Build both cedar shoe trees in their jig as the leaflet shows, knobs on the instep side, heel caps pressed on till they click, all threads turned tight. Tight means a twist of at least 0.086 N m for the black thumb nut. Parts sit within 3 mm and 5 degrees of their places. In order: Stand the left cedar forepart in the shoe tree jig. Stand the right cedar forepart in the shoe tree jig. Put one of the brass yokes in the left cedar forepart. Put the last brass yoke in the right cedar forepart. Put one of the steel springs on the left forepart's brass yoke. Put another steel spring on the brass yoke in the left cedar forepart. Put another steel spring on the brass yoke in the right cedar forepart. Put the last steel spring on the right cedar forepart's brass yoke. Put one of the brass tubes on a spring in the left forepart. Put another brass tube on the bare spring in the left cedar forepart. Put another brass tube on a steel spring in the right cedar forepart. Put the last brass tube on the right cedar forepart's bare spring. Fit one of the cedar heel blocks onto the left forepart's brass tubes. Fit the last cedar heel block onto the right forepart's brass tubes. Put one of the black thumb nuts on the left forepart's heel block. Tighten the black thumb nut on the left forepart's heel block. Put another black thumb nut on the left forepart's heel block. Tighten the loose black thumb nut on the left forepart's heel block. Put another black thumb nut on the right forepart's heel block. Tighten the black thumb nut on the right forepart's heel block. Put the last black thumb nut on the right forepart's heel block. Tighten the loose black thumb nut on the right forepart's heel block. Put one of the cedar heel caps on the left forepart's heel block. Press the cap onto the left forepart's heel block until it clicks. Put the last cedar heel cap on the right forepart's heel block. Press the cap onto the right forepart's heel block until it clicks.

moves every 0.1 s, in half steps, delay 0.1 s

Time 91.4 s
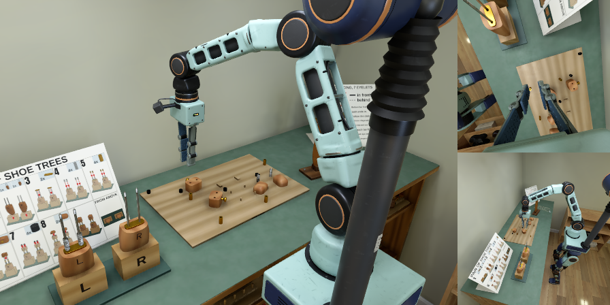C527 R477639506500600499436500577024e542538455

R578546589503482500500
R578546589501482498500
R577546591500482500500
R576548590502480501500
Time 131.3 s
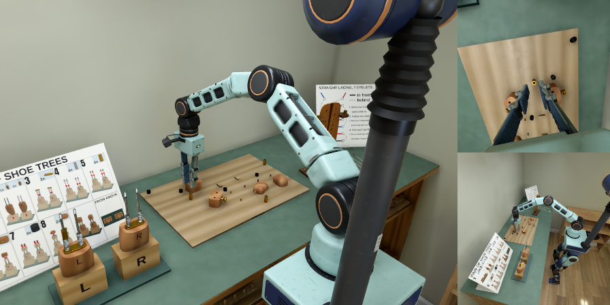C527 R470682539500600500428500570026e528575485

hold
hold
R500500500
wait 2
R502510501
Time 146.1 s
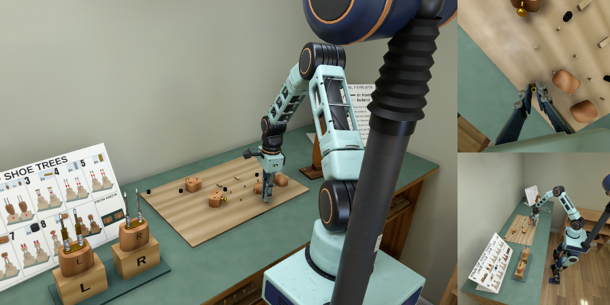C527 R540694539500600500472500596012e558558483

hold
hold
hold
R500488500
R500474500
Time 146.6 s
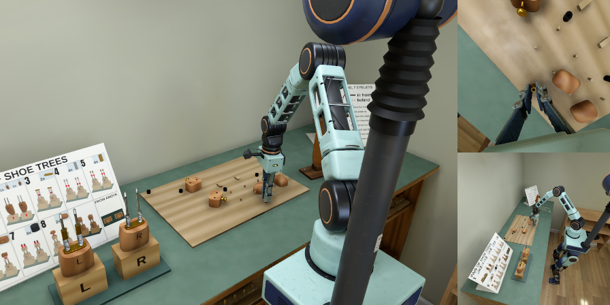C527 R540694538500600500472500596011e558558483

R494452495
R485436487
R462426467
R439426448
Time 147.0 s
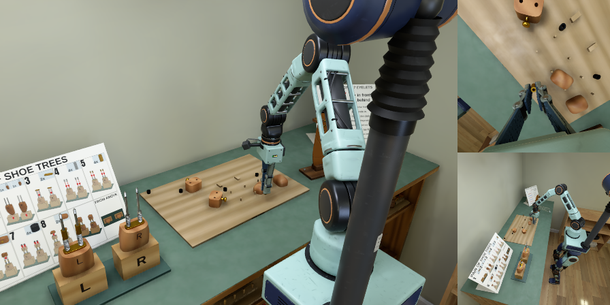C527 R536681535500600501472499596011e558549475

R424430435
R419438428
R415442426
R414444428
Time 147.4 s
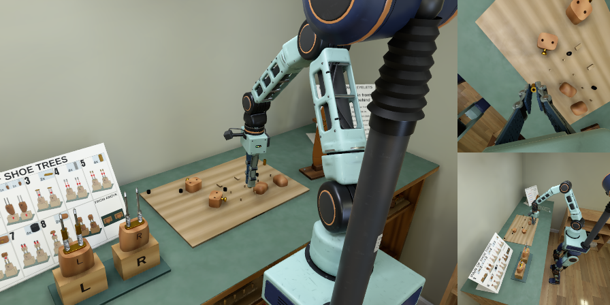C527 R521668522500600501473499596011e553541464

R416442429
R417444430
R416444429
R415444426
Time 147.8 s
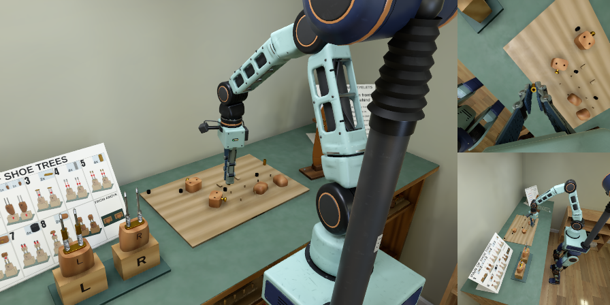C527 R502655506500600501473499596011e548534452

R415444426
R414444428497500500500
R413444429
R414446428
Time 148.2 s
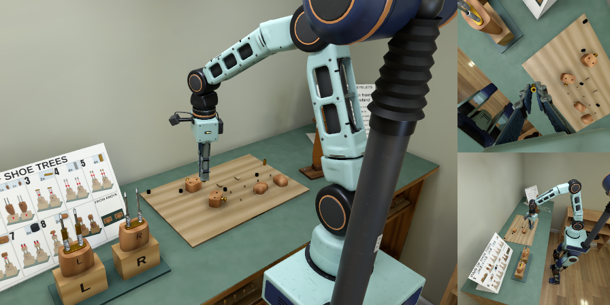C527 R481641488500600501473500596011e544531441

R414446428
R414448428
R414450428
R413450426
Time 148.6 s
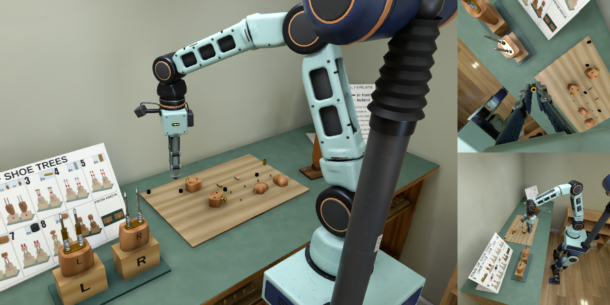C527 R464630474500600501473499596011e540531438

R413454426
R414456428
R425468436500500500500
R439480448
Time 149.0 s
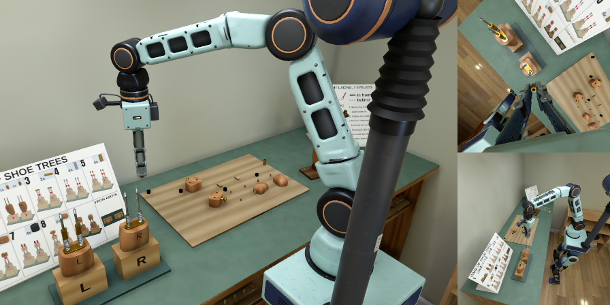C527 R444620456500600501473500596011e528535436

R460496466
R479506482
R492506494
R497502498
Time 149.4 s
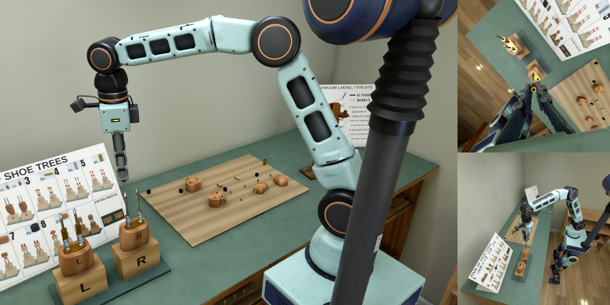C527 R438620451500600501473499596011e524537435

hold
hold
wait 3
R500502500
R502508501499500502500
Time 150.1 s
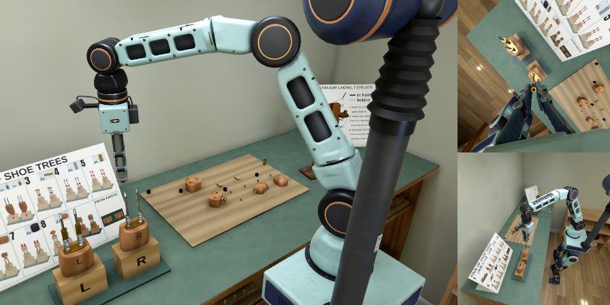C527 R438620451500600500473500596011e524537435

R502512501498500503500
R503510500498500503500
R502510501499500504500
R502510501
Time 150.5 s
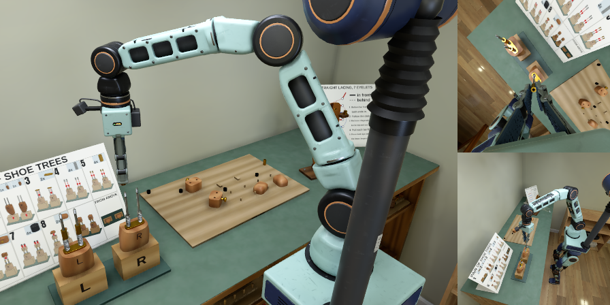C527 R438622451497600499473500596011e525536436

R503510500500500503500
R503510500500500503500
R503512500498500503500
R500512500498500503500
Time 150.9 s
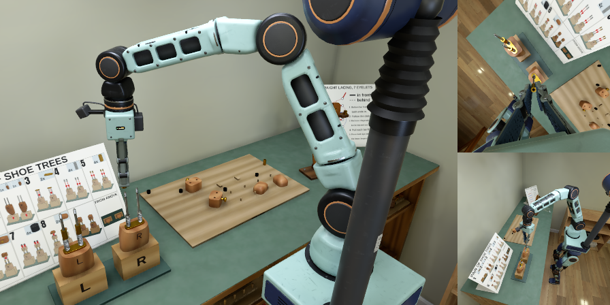C527 R438625451495600499473500596011e526536436

R500510500
R500510500
R500510500
R502512501
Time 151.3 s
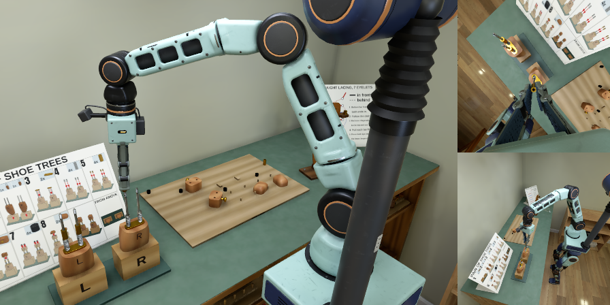C527 R438627451494600498473500596011e526536436

R502512501
R502512501
R503512500
R501510498
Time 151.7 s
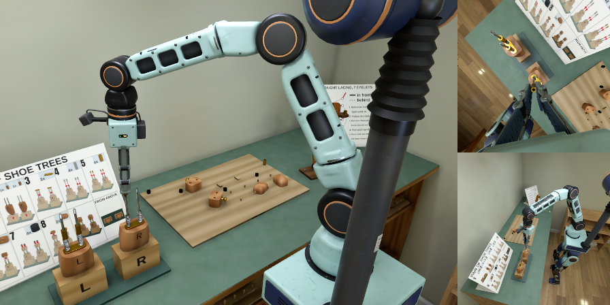C527 R439630451494600498473500596011e526536436

R500510500
R502512501
R502510501
hold
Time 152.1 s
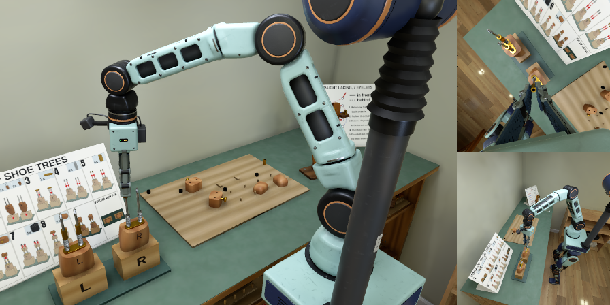C527 R439632451494600498473500596011e526536437

R500498500500500500500
R500496500
hold
hold
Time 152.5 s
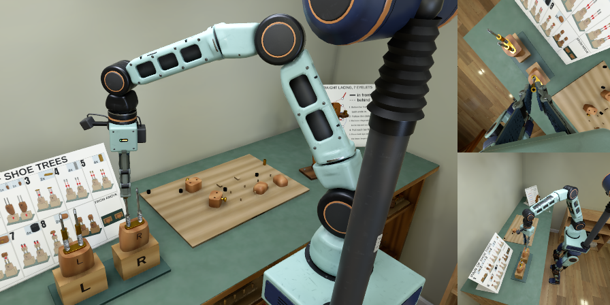C527 R439632451494600498473500596011e526536437

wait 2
R498508499502500494500
R496518499504500488500
R496532499503500490500
R497540500
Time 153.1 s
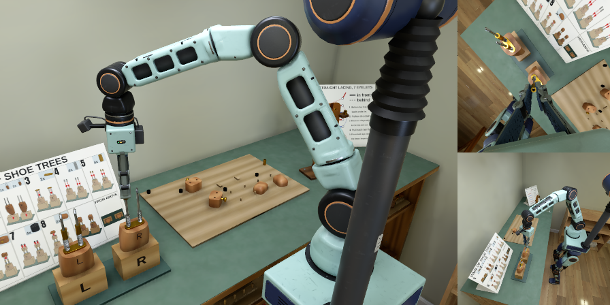C527 R438633451499600500473500596011e522538437

R500544500
R500542500
R500534500
R500522500500500500511
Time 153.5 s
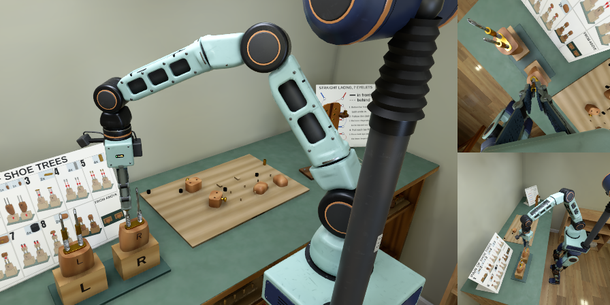C527 R438644451500600500473500596011e518541439

hold
R500502500
hold
hold
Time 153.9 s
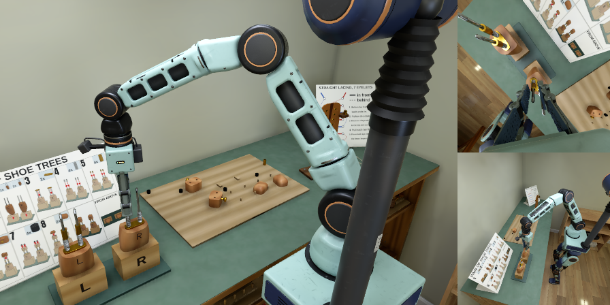C527 R438646451500600500473500596023e518542439

hold
R498486499
R498470499
R501444498
R502424501500500500503
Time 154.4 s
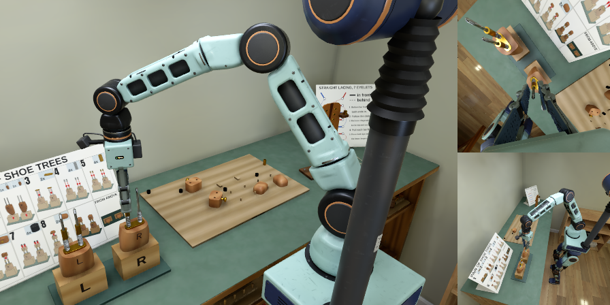C527 R438639451500600500473500596023e520540438

R505418506
R510428517500500500500
R528456543500502500500
R547484569499504502500
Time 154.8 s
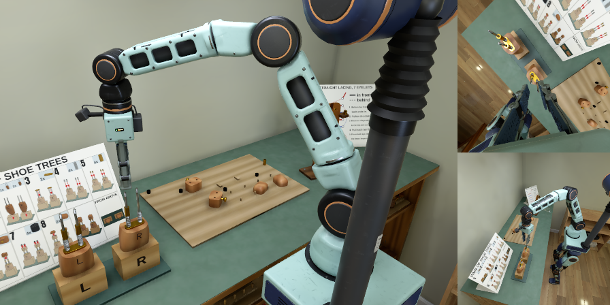C527 R441624455500600500474500596026e525536437

R562508592498508503500
R569522602499512504500
R574530606499518504500
R574530606498522506500
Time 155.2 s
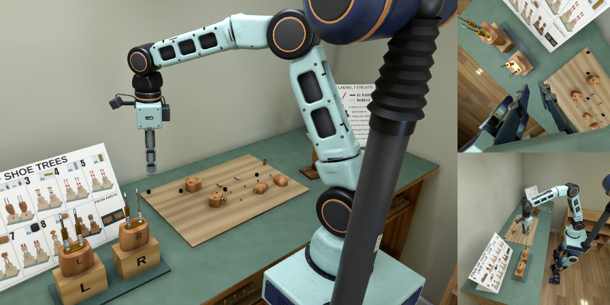C527 R456628477497600499483500598026e535534441

R571530606500524507500
R571530606501526508500
R572530605500528510500
R573530607502530511500
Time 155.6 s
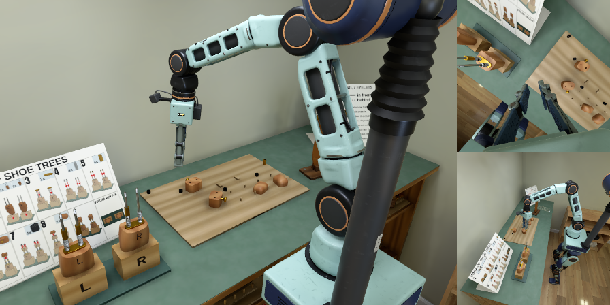C527 R472634500489599500502501600026e541534447

R571532606503530510500
R571532606503530510500
R571530606503530510500
R573532607505530511500
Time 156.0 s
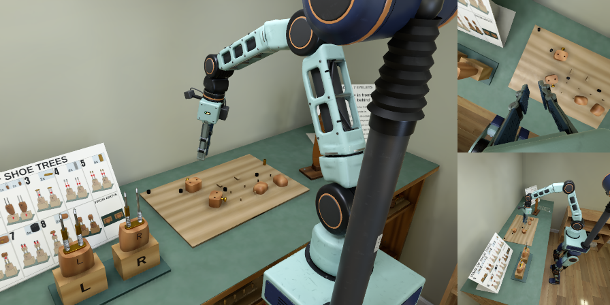C527 R487641524482598504525501597026e546537455

R573534607505530511500
R572534605505530511500
R571534606506530509500
R571534606507530508500
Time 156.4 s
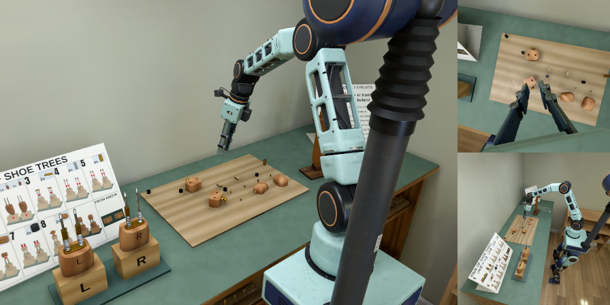C527 R504649547476596511546501589026e552543467

R571536606507530508500
R572538605509530509500
R574540606509528509500
R571540606509528509500
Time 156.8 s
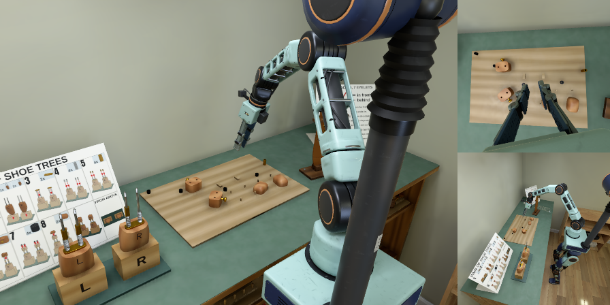C527 R520657570474594521564501577026e557553479

R571544606508526506500
R571546603506522505500
R567550601506516505500
R567554598508512503500
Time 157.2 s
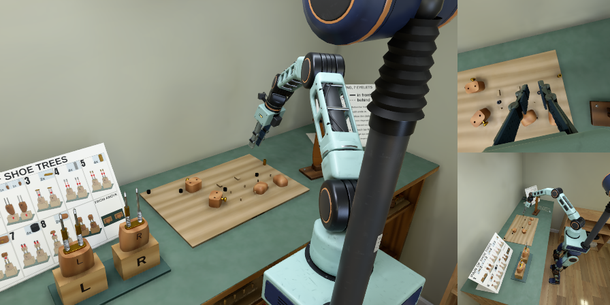C527 R535668593474592529576501565026e563571492

R554556582506508502500
R540554564504506501500
R523544539
R509530519
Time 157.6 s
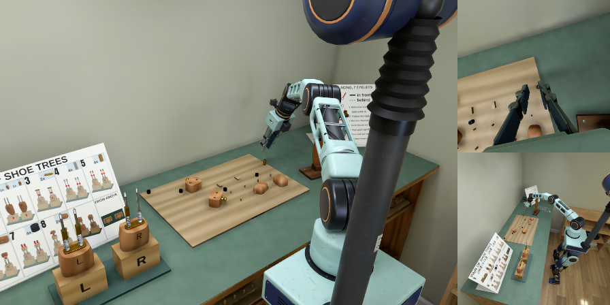C527 R545679607475592531579500562026e566592500

R500512507
R499504502
R499500502500500500500
hold
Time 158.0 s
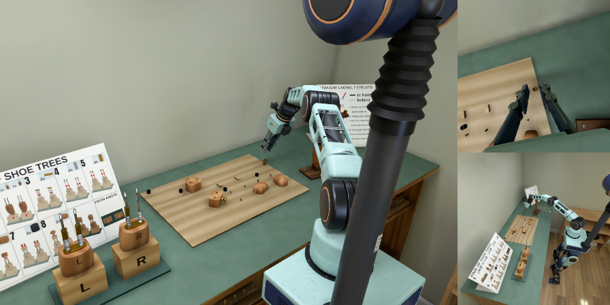C527 R545681608475591532579500562026e566594500

hold
hold
R500512497
R498526496
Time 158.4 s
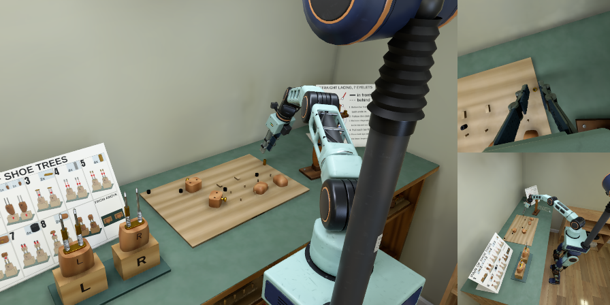C527 R545682608475591532579500562026e566595501

R498548496
R500560497
R501554498
R501532498
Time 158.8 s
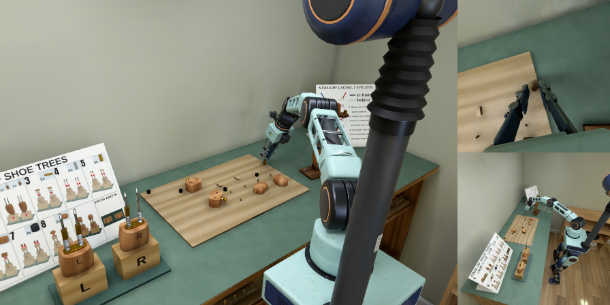C527 R545693607475592532578500562026e566600502

R500514500
hold
hold
hold
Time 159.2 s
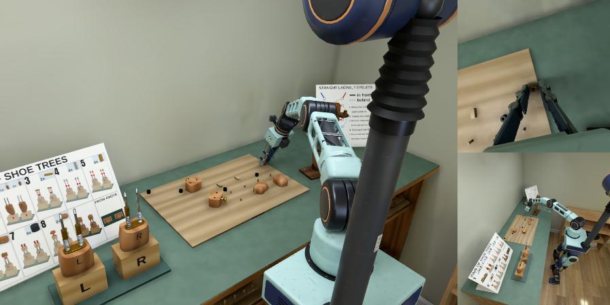C527 R545695607475591532578500562026e566602502

hold
hold
hold
R502500501
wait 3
R500500500500500500474
hold
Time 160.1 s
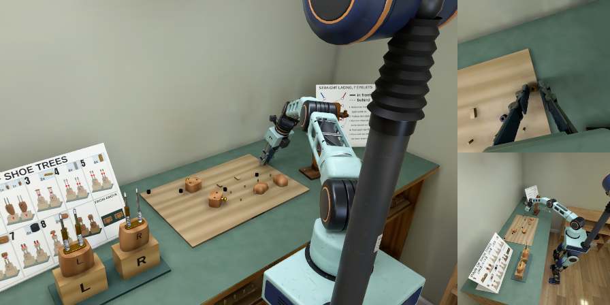C527 R545695607475591532578500562026e566602502

hold
hold
hold
hold
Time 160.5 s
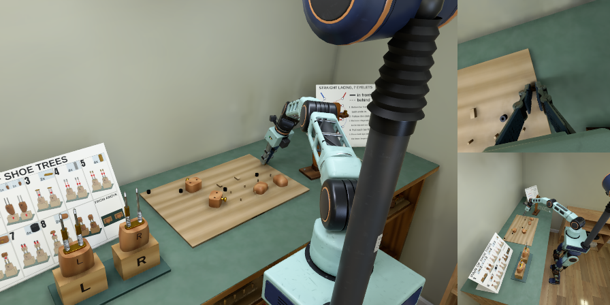C527 R545695607475591532578500562011e566602502

hold
hold
R500486500
R500470497
R494450488
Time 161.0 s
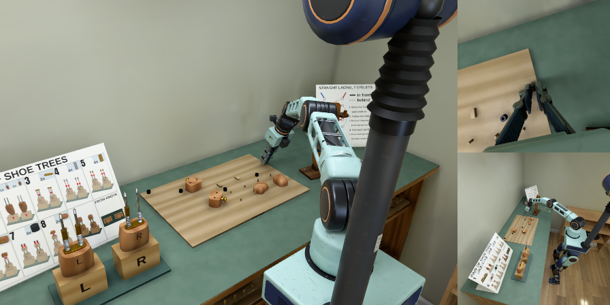C527 R545693607475591532579500562011e566599501

R483436475500498500500
R464432447500496500500
R447438420500492500500
R435446403497488500500
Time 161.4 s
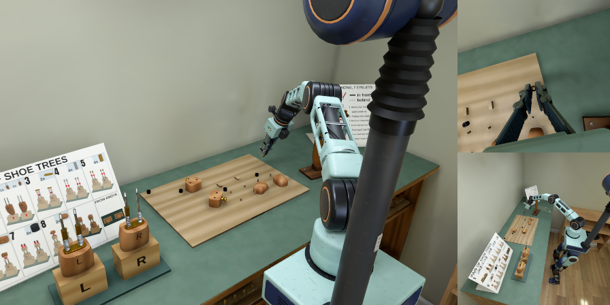C527 R540680599474591533577499563011e565576494

R430454395496484499500
R429460394497480500500
R429458394497476500500
R428458391497474500500
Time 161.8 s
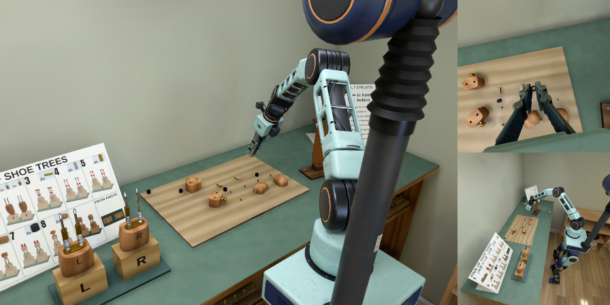C527 R525669576470591529569499572011e563556482

R428458391497472500500
R427458393497472500500
R429458394496472499500
R429460394498470499500
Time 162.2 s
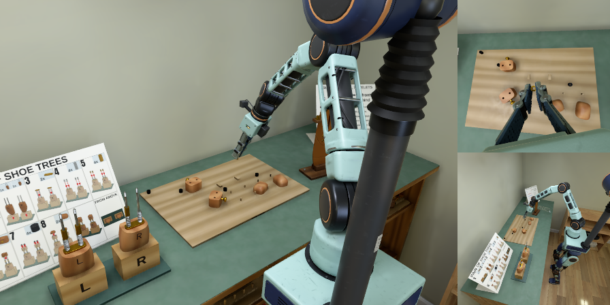C527 R509660553465591523553499585011e561543469

R429458394498470499500
R429458394497472500500
R429458397497472500500
R429458397497472500500
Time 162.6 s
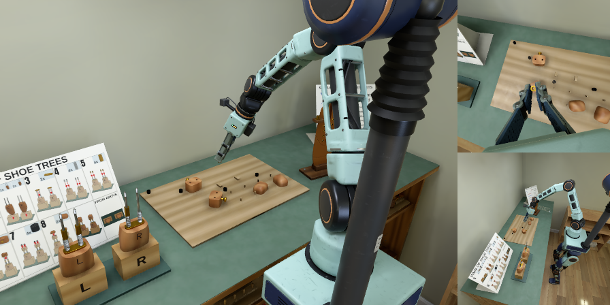C527 R494650529462591515534499594011e559535456

R429458394497472500500
R431458395497472500500
R429458394500472500500
R431458395500472500500
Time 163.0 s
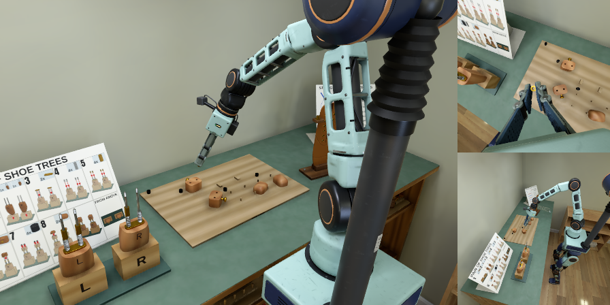C527 R478641506460591506514500599011e556530445

R431458395497474500500
R431458398497476500500
R429456397499480502500
R431458398499484502500
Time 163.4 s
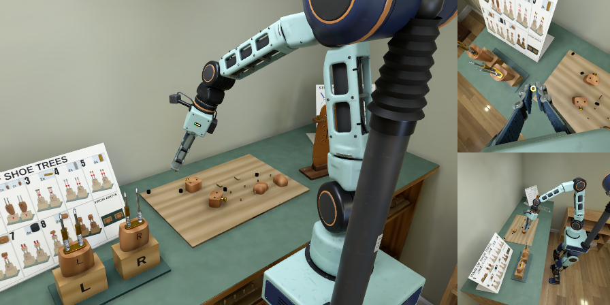C527 R463631483460591498495500600011e554527436

R434460400500488500500
R442464410500492500500
R451468425499496502500
R468480449
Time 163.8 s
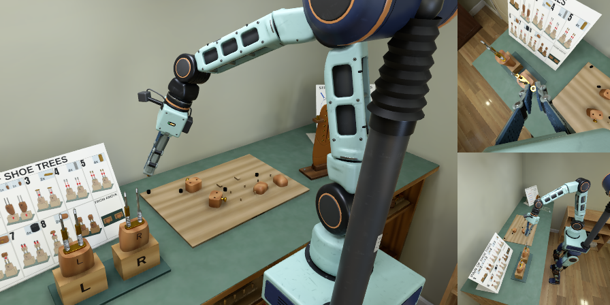C527 R449623462460591495487499599011e551526430

R480488473
R489494487
hold
hold
